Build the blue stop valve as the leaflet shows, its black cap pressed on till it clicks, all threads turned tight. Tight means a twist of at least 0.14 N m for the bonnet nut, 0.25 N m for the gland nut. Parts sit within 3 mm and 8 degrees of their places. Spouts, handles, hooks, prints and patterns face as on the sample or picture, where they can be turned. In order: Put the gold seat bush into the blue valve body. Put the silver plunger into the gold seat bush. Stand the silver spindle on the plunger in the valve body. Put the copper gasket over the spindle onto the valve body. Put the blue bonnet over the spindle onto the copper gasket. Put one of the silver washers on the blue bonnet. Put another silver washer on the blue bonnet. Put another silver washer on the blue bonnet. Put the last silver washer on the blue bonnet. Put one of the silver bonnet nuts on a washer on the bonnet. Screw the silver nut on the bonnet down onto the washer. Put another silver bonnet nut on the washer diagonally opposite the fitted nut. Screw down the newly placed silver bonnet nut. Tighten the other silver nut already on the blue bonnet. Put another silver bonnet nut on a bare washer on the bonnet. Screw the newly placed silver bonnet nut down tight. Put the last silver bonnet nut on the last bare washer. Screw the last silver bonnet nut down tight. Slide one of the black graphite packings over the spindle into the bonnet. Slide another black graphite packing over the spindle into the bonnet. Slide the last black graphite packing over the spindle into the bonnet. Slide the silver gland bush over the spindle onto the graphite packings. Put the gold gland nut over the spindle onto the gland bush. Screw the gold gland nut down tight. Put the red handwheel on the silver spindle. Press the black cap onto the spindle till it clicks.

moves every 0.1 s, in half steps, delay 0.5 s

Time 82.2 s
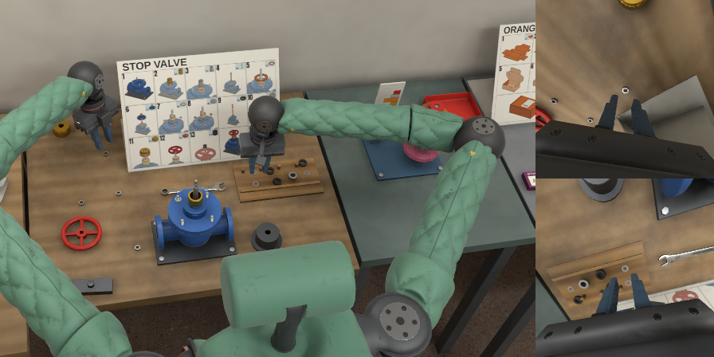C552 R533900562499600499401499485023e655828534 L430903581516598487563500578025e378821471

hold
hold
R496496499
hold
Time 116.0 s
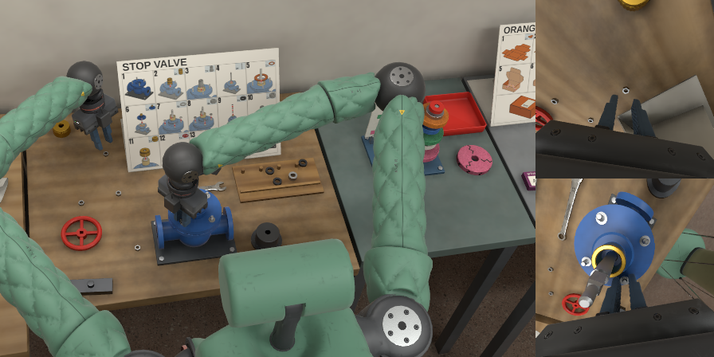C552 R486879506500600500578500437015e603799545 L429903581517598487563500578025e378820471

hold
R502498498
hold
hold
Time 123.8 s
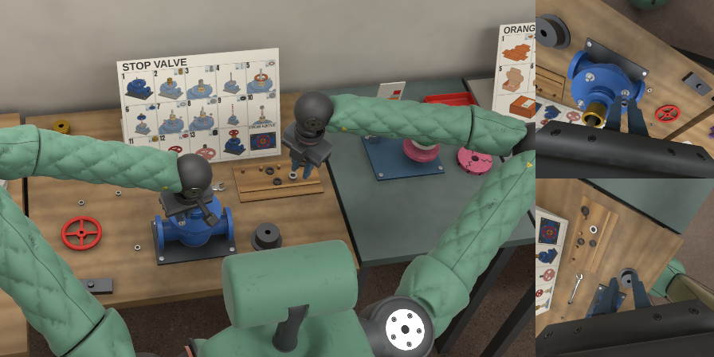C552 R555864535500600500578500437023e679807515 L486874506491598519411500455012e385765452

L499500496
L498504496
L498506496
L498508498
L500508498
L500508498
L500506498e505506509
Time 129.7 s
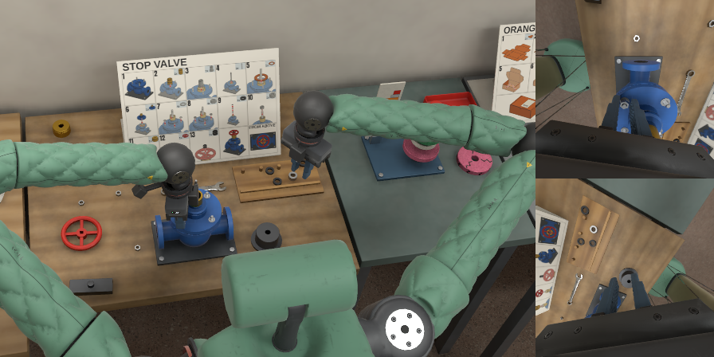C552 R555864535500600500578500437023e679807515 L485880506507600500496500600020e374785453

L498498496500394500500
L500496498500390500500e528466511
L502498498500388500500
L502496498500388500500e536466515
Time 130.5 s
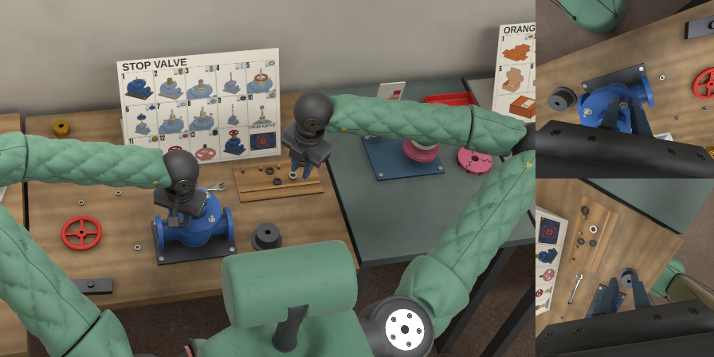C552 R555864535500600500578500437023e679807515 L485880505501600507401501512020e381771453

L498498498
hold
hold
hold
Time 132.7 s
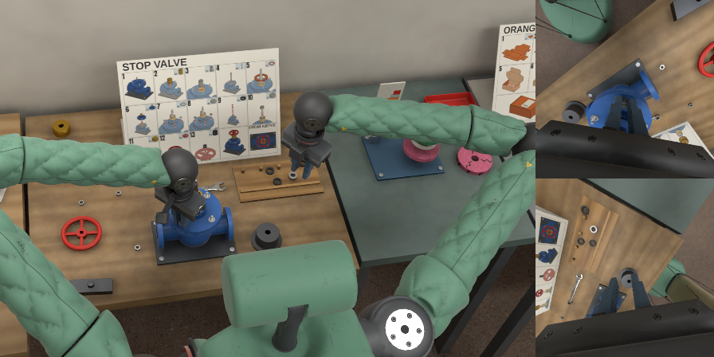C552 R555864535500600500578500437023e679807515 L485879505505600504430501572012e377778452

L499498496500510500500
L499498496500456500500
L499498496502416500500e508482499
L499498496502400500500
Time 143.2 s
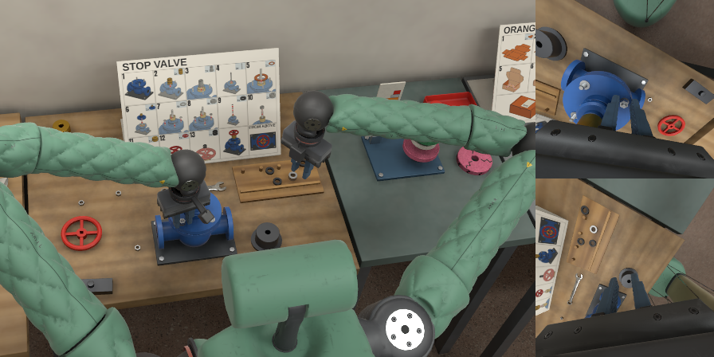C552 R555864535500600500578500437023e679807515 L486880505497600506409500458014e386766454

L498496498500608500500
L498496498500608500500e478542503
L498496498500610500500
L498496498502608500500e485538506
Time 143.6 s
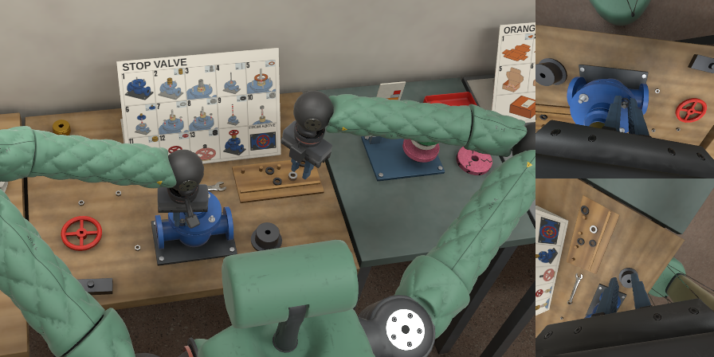C552 R555864535500600500578500437023e679807515 L486880505501600507401500511013e381772453

L500496498502602500500
L500496498500590500510e493530511
L500496498500556500508
L500498498500510500500
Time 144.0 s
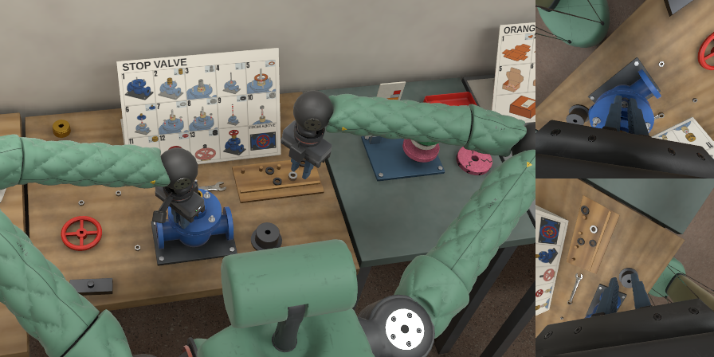C552 R555864535500600500578500437023e679807515 L485880505505600504437500578013e376780452

L500498498500456500500
L499500496500418500500e508482501
L499498496500398500500
L499496496500394500500e516468502
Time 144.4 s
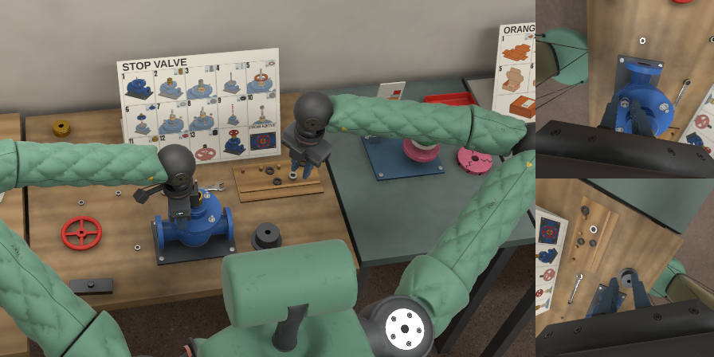C552 R555864535500600500578500437023e679807515 L485879506507600500499500600022e374785453

L499498496500392500500
L499498496502392500500e523468507
L499498496500390500500
L500496498500390500500e530466512
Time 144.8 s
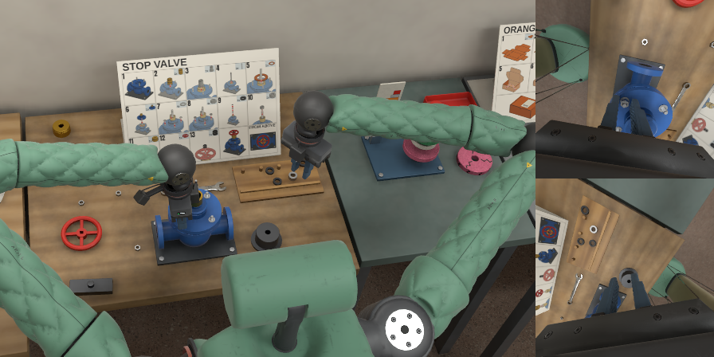C552 R555864535500600500578500437023e679807515 L485880506506600502464500593020e375781452

L500498498500388500500
L502498498500396500500e534466514
L500498498500416500489
L500496498500452500500
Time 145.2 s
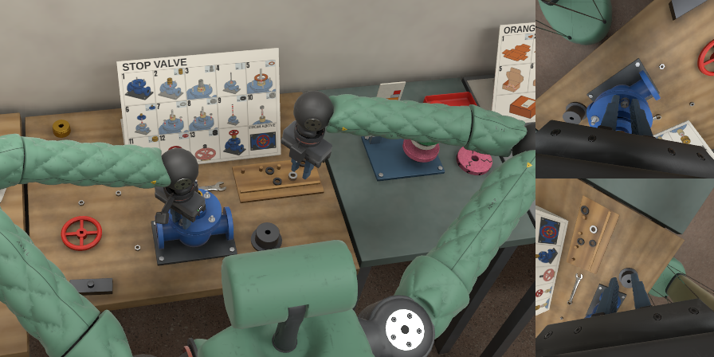C552 R555864535500600500578500437023e679807515 L486880505503600506410500543020e380774452

L498496496500500500500
L498496496500554500500
L496496497500590500500e474536499
L496496497502608500495
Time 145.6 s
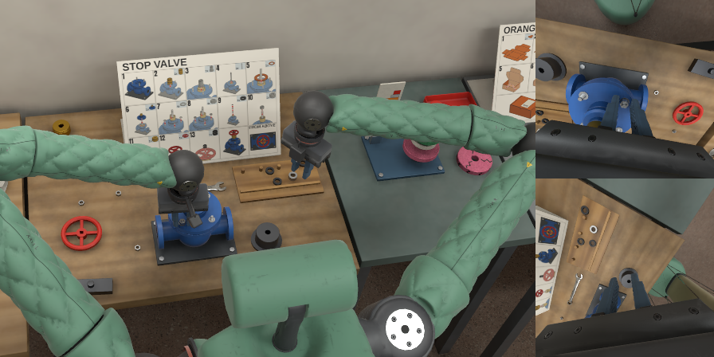C552 R555864535500600500578500437023e679807515 L486880505498600506407500463019e386766454

L498496498502612500500e472544500
L498496498500612500500
L498496498500610500500e476542503
L498496498500608500500
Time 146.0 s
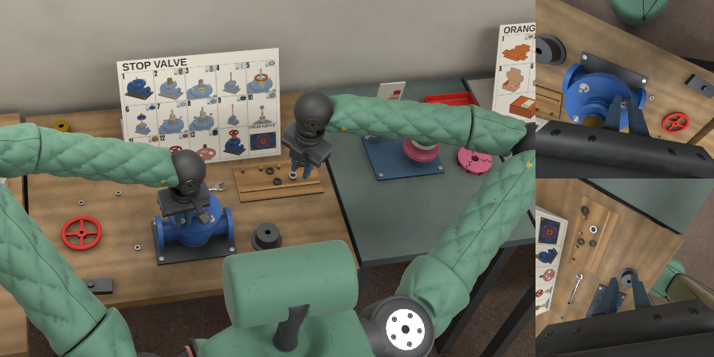C552 R555864535500600500578500437023e679807515 L486880505499600506401500489014e383769453

L498496498500606500500e485538506
L498496498500608500500
L500496498500604498510e489536509
L500496498500574498507
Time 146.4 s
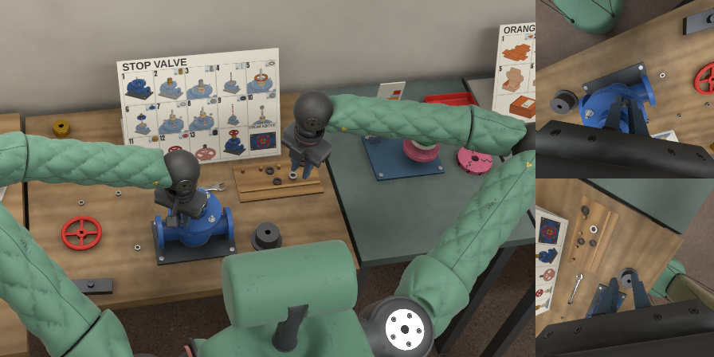C552 R555864535500600500578500437023e679807515 L485880505504600506417500556014e377777452

L499496496500538500500
L499498496500488500500
L500498498500438500500e506490501
L500498498500406500500
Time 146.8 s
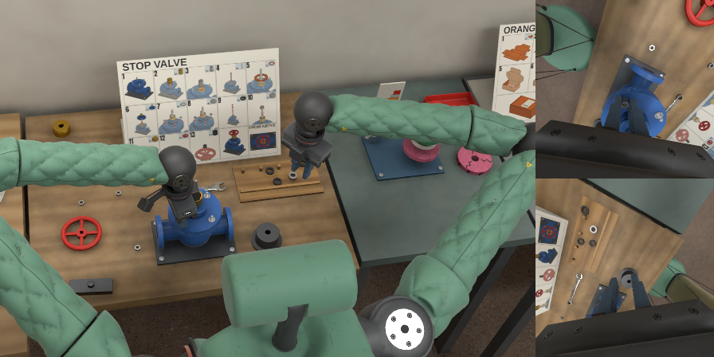C552 R555864535500600500578500437023e679807515 L485880506507600501478500598014e374784453

L499498496500394500500e516470502
L499498496500394500500
L499498496500392500500e521468505
L499498496500390500500
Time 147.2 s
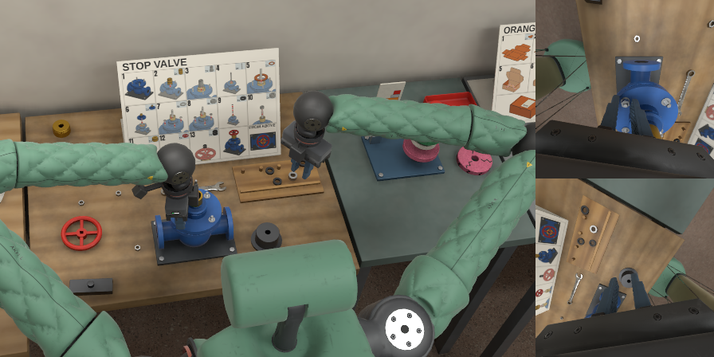C552 R555864535500600500578500437023e679807515 L485879505507600500492500600021e374784453

L500496498500390500500e530466510
L500496498500390500500
L500498498500394500500e534468514
L502498498500400500500
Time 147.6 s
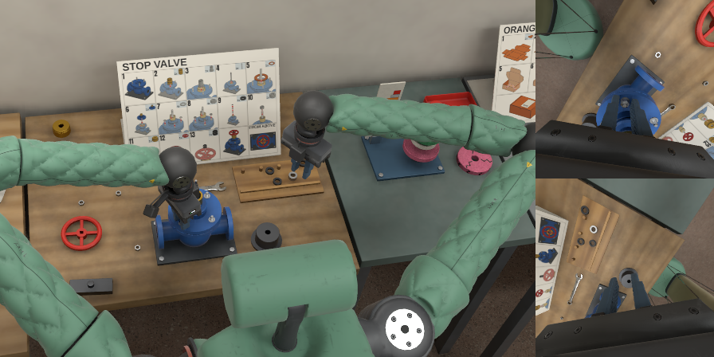C552 R555864535500600500578500437023e679807515 L485880505505600505427500568021e378777452

L500496498500434500500
L499496496500470500500
L498498496
hold
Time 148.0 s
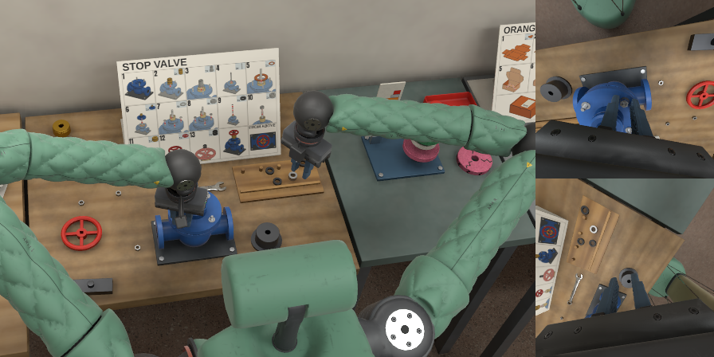C552 R555864535500600500578500437023e679807515 L486880505500600507400500496021e384769453

hold
hold
L500498498500498500489
L500498498500502500500
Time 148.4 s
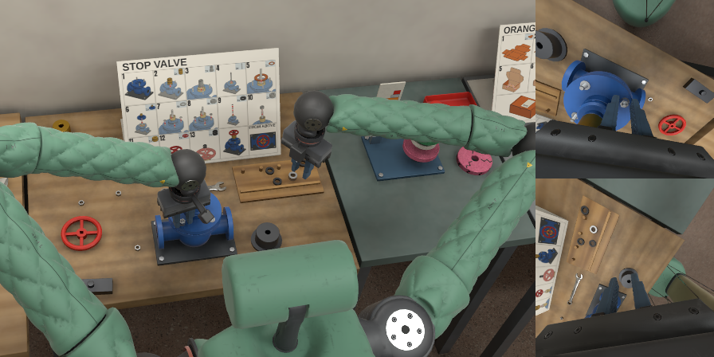C552 R555864535500600500578500437023e679807515 L486879505498600506409500458021e386766454

L498498498500536500500
L496498499502576500500e478530501
L496498499502602500500
L496496499500612500494e472542500
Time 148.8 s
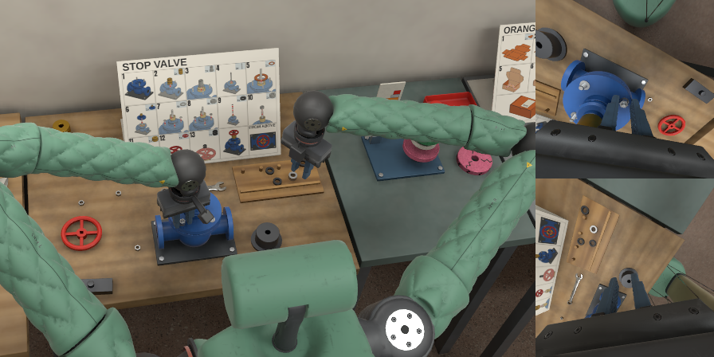C552 R555864535500600500578500437023e679807515 L486880505497600506409500458021e386766454

L498496498500612500500
L498496498502608500500e478542501
L498496498502610500500
L498496498500606500500e480540505
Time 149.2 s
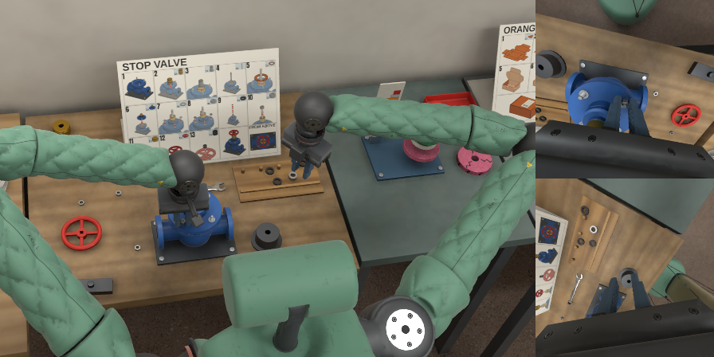C552 R555863535500600500578500437023e679807515 L486880505500600507400500500014e382770453

L500496498500606500500
L500496498500606500500e487538510
L500496498500590498510
L500496498500556498507
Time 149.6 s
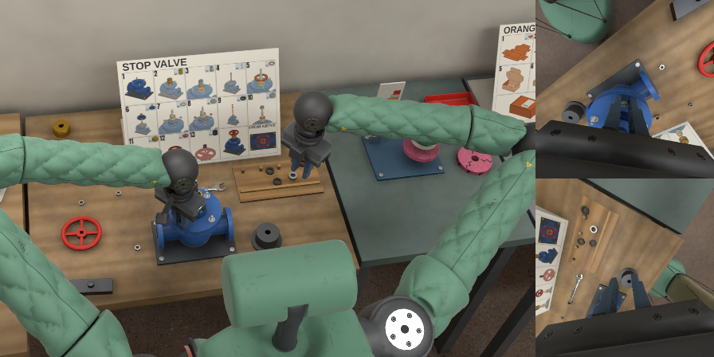C552 R555864535500600500578500437023e679807515 L485880505505600504437500577014e377778452

L499496496500510498500e503506506
L499496496500458500500
L499498496500416500500
L499500496500398500500e514476502
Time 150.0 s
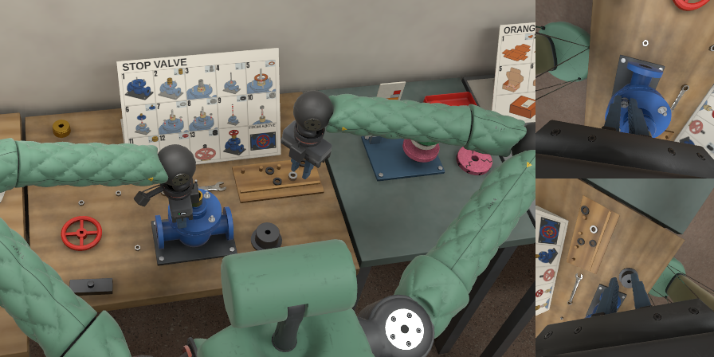C552 R555864536500600500578500437023e679807515 L485880506507600500499500600014e374785453

L499498496500394500500
L500496498500392500500e523468505
L500498498500394500500
L500498498500390500500e528468511
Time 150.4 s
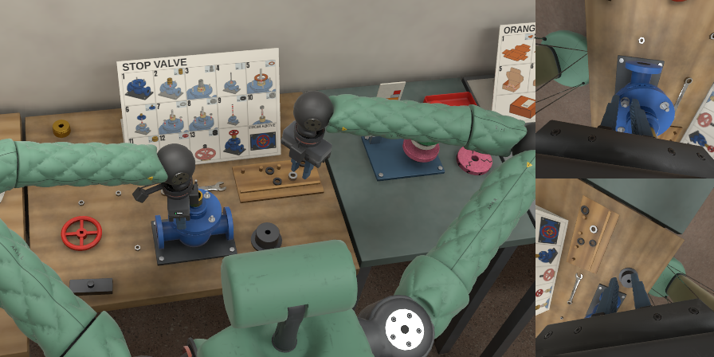C552 R555864535500600500578500437023e679807515 L485879505507600502473500596021e375783452

L501498496500388500500
L499496496500390500500e532466514
L500498498500396500500
L500496498500416500489
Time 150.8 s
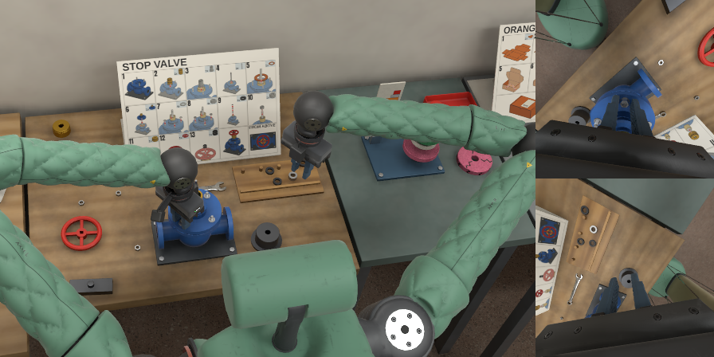C552 R555864535500600500578500437023e679807515 L486880505503600506409500543021e378775452

L500498498500454500500
L500498498500502500500e505502505
L498498496500554500500e488520502
L496498497502588500500
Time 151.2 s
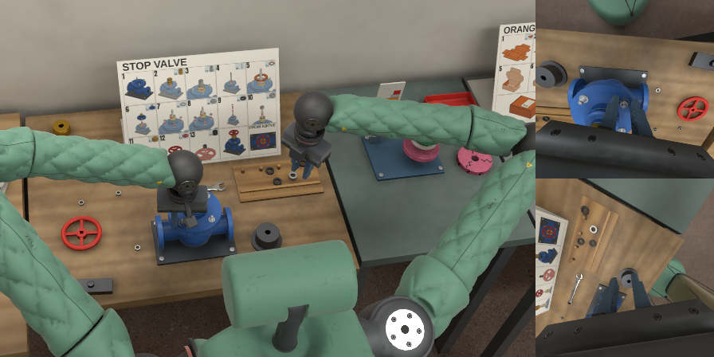C552 R555864535500600500578500437023e679807515 L486879505499600506403500476021e385767454

L496498499502606500494e468544500
L496498499500612500500
L498498498500610500500e474544501
L498498498500610500500
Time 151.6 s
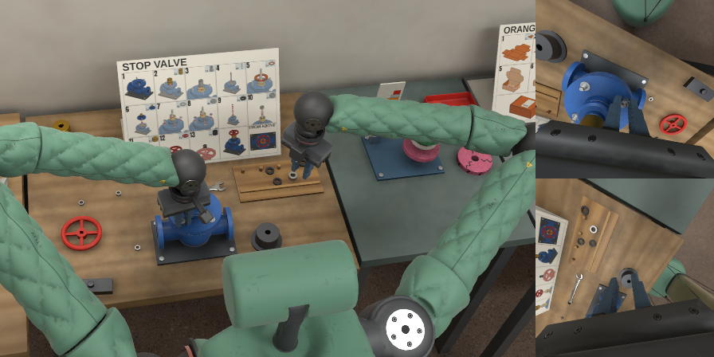C552 R555864535500600500578500437023e679807515 L486880505499600506402500480014e385767454

L498498498500608500500e476544503
L498498498500606498500
L500498498500606498500e485538508
L500498498500602498510
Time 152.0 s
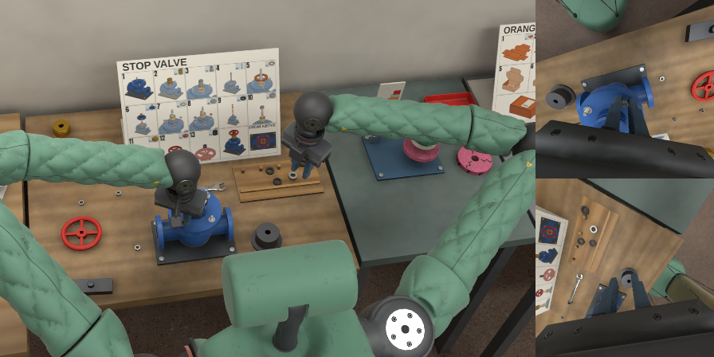C552 R555864535500600500578500437023e679807515 L486880505503600506412500547014e379775452

L500498498500576500507
L500498498500540500500
L500498498500488500500e501500504
L499498496500438500500
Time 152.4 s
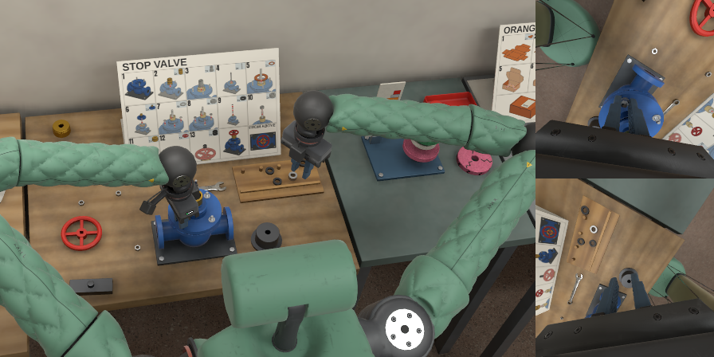C552 R555864535500600500578500437023e679807515 L485880506507600502469500595014e375782452

L499496496500408500500e510476499
L499496496500396500500
L499496496502394500500e519470504
L499498496502390500500e523468505
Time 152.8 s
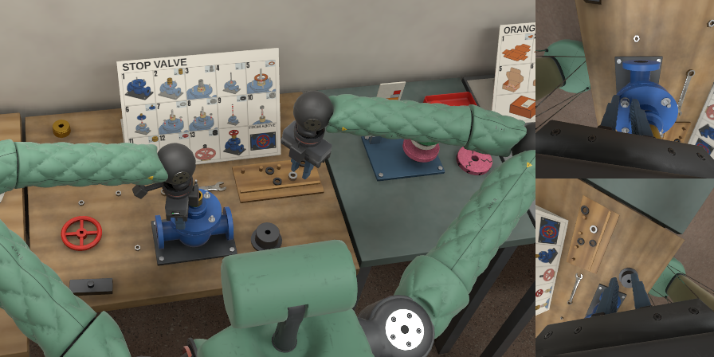C552 R555864535500600500578500437023e679807515 L485880506507600500497500600021e374785453

L500498498500392500500
L500498498500390500500e528468513
L500496498500390500500
L500496498500392500500e534464514
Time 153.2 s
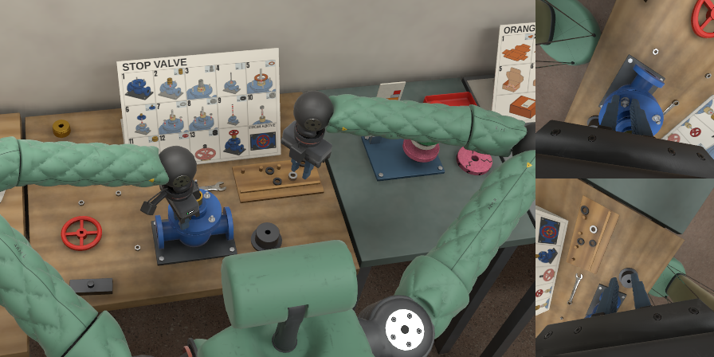C552 R555864535500600500578500437023e679807515 L485879505505600505426500568021e377778452

L502498498500402500500
L500498498500430500500
hold
L498498496500494500500
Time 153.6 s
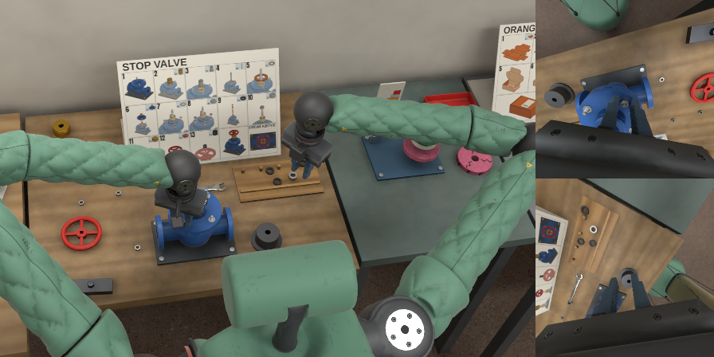C552 R555864535500600500578500437023e679807515 L486879505500600507400500497021e382771453

hold
L500496498500500500489
hold
L500498498
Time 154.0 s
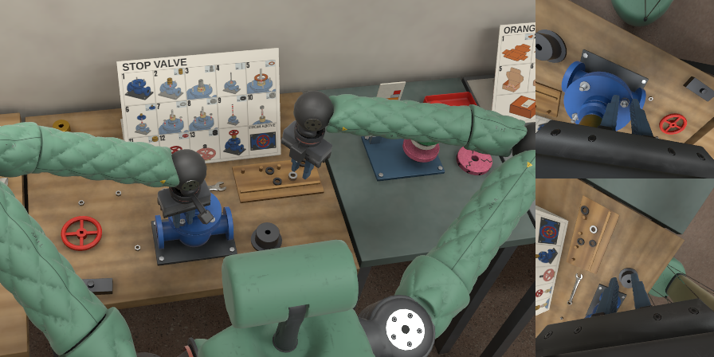C552 R555864535500600500578500437023e679807515 L486880505497600506409500458021e386766454

L498498496502530500496e492514503
L498498496502570500500
L498498496500598500500e472540500
L498498496500606500500
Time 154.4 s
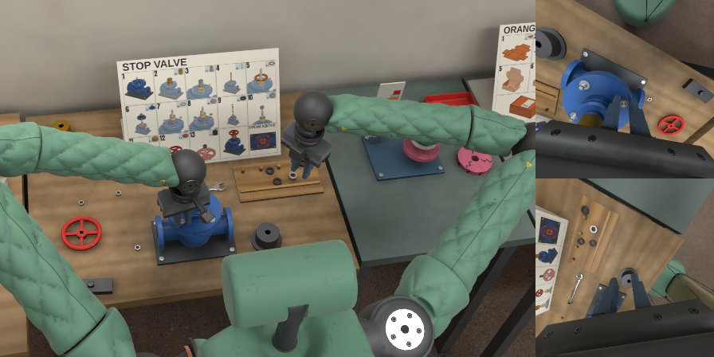C552 R555864535500600500578500437023e679807515 L486879505497600506409500458013e386766454

L498498496500610500500e472544500
L498498498500610500500
L498498498500608500500e476544503
L498498498500610500500
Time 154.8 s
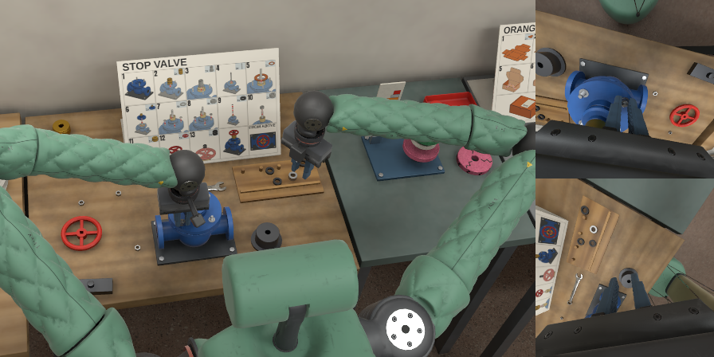C552 R555864535500600500578500437023e679807515 L486879505500600507400500498012e383770453

L498498498500608500500e483540506
L498498498500604500500
L500498498500594500510e491532511
L499498496500564500508
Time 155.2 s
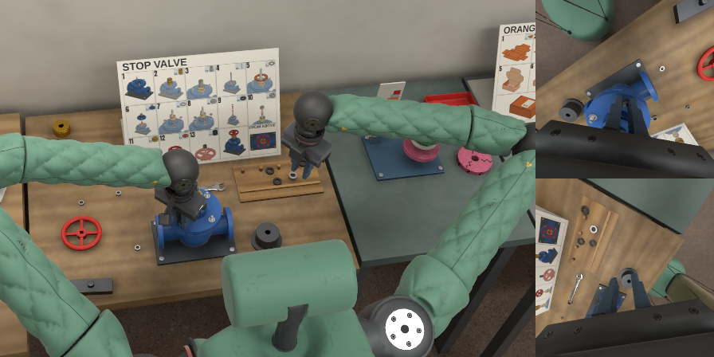C552 R555864535500600500578500437023e679807515 L485879506505600505434500575012e377778452

L499498496500520500500
L500498498500466500500
L500498498500424500500e508482501
L499498496500400500500
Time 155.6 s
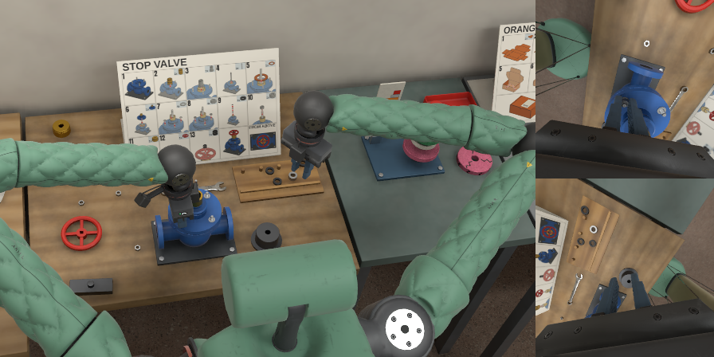C552 R555864535500600500578500437023e679807515 L485880506507600501491500600012e374784453

L499496496500394500500e514470500
L499498496500392500500
L500498498500390500500e523466507
L500498498500390500500
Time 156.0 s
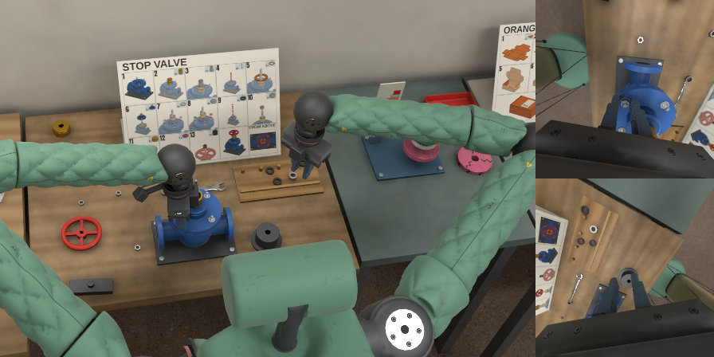C552 R555864535500600500578500437023e679807515 L485880506506600502468500595020e375783453

L500496498500388500500e530464510
L499498496500390500500
L499496496500394500500e534466514
L500496498500408500489
